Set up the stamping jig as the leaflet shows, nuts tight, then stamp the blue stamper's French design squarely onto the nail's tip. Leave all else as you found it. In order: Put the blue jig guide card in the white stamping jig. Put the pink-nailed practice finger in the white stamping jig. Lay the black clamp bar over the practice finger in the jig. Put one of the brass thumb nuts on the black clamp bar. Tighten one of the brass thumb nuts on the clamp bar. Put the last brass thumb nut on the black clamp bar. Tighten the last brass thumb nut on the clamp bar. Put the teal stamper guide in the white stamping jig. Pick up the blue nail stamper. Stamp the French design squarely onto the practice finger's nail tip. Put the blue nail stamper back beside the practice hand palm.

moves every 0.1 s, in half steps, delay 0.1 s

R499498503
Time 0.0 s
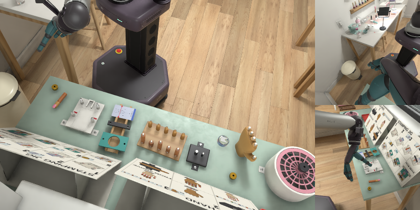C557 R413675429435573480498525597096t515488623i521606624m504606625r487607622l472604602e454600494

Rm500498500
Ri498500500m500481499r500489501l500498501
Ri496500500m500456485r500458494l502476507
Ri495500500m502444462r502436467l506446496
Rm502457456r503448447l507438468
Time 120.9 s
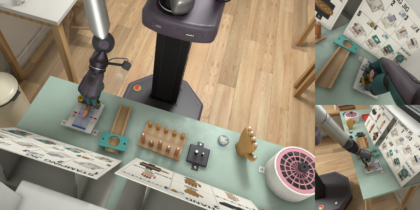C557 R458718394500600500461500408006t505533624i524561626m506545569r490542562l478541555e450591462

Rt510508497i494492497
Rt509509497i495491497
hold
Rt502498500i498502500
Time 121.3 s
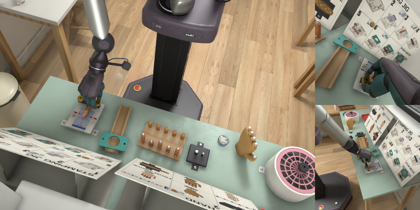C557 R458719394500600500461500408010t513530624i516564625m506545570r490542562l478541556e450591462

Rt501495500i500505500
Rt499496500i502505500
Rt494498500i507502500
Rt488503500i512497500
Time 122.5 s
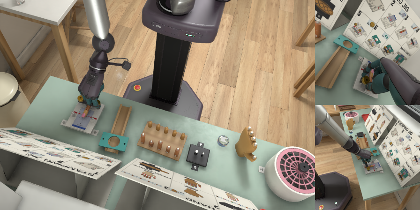C557 R458719394500600500461500408002t501535624i527559625m506545570r490542562l478541556e450591462

Rt510506498i495494497
Rt511506498i494494497
Rt511507497i494493497
Rt511508497i494493497
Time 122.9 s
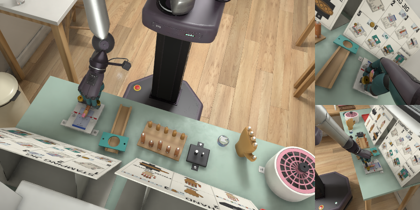C557 R458719394500600500461500408007t506532624i523562625m506545570r490542562l478541556e450591462

Rt510509497i495492497
hold
Rt503499500i498501500
Rt501496500i499504500
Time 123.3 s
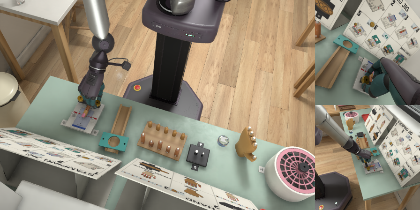C557 R457719394500600500461500408010t514530624i516564625m506545570r490542562l478541556e450591462

Rt500496500i500504500
Rt496497500i504503500
Rt490501500i510499500
Rt486505500i513495500
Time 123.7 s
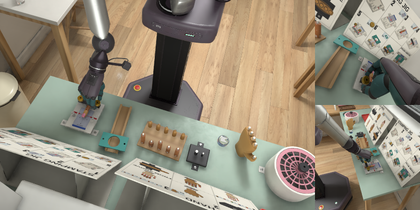C557 R458718394500600500461500408016t512526624i518568625m506545570r490542562l478541556e450591462

Rt488508500i512493500
Rt495508499i505492499
Rt503510499i498491498
Rt508511499i494489498
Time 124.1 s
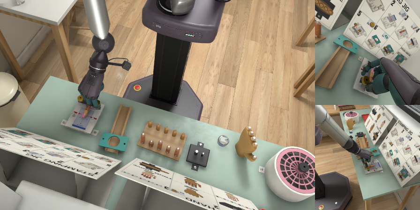C557 R458718394500600500461500408004t499534624i530560625m506545570r490542562l478541556e450591462

Rt509507500i495492499
Ri496494499
Rt509505499i495494497
Rt510506499i495494497
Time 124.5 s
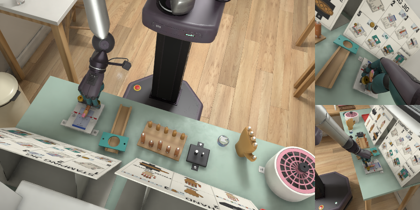C557 R458718394500600500461500408002t502535624i527558626m506545570r490542562l478541556e450591462

Rt510506498i494494497
Rt511507498i494494497
Rt511508497i494493497
Rt510509497i494492497
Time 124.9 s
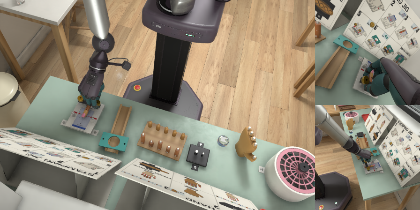C557 R458718394500600500461500408008t507531624i521563626m506545570r490542562l478541556e450591462

Rt509509497
Rt504500500i497500500
Rt502497500i499503500
Rt501496500i500505500
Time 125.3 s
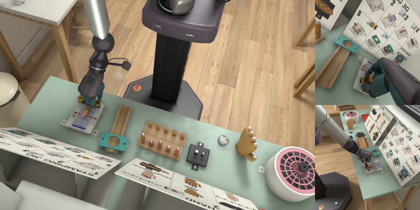C557 R457719394500600500461500408011t514529624i515565626m506545570r490542562l478541556e450591462

Rt498497500i502503500
Rt492499500i508501500
Rt486504500i512496500
Rt486507500i513493500
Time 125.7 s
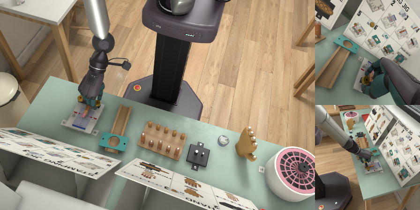C557 R458719394500600500461500408016t510526625i520568626m506545570r490542562l478541556e450591462

Rt492508499i508492499
Rt500509499i501492499
Rt506510499i495490498
Rt508510499i494490498
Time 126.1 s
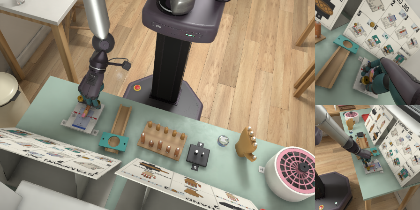C557 R458719394500600500461500408002t500535624i530559625m506545570r490542562l478541556e450591462

Rt509506500i496493498
Ri496494498
Rt510505499i495494497
Rt510506498i494495497
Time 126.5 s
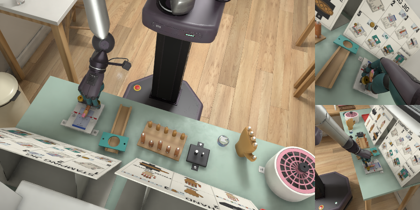C557 R458718394500600500461500408003t502535625i527559626m506545570r490542562l478541556e450591462

Rt511506498i494494497
Rt511507498i494493497
Rt510508497i494492497
Rt509509497i495492497
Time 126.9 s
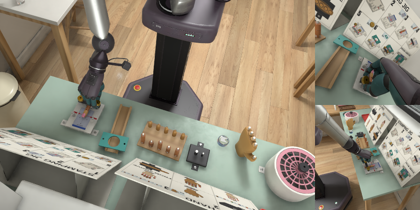C557 R458719394500600500461500408009t509531625i521563626m506545570r490542562l478541556e450591462

Rt508510497
Rt503499500i498502500
Rt501496500i499504500
Rt499496500i500504500
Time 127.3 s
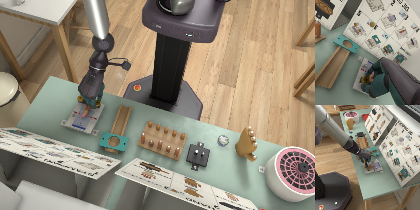C557 R457719394500600500461500408012t514529624i516565625m506545570r490542562l478541556e450591462

Rt494498500i505502500
Rt489502500i511498500
Rt486506500i514494500
Rt489508500i510492500
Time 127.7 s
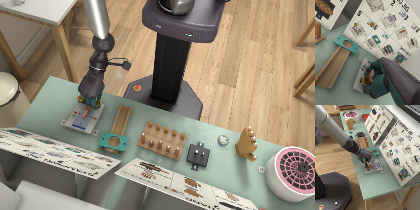C557 R458719394500600500461500408014t506527624i523567626m506545570r490542562l478541556e450591462

Rt496508499i503492499
Rt504510499i497491498
Rt508510499i494490498
Rt509506500i495493498
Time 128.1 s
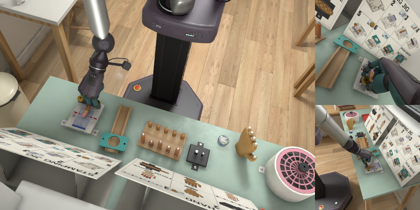C557 R458719394500600500461500408001t500536624i529558625m506545570r490542562l478541556e450591462

Rt509505500
Rt510505499i496494497
Rt510506498i495494497
Rt511506498i494494497
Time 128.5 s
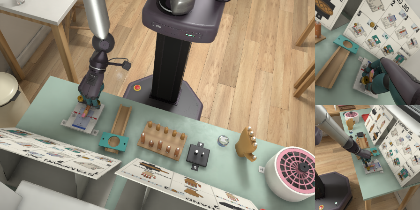C557 R458718394500600500461500408004t503534624i526560625m506545570r490542562l478541556e450591462

Rt511507498i494493497
Rt510508498i494493497
Rt510509497i495492497
Ri496491497
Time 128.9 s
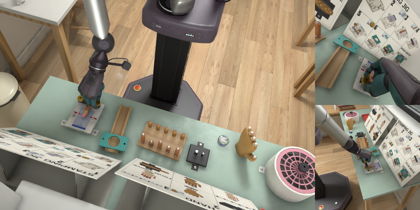C557 R458719394500600500461500408009t510531625i519564625m506545570r490542562l478541556e450591462

Rt504499500i497500500
Rt502496500i499503500
Rt501495500i500504500
Rt497497500i503503500
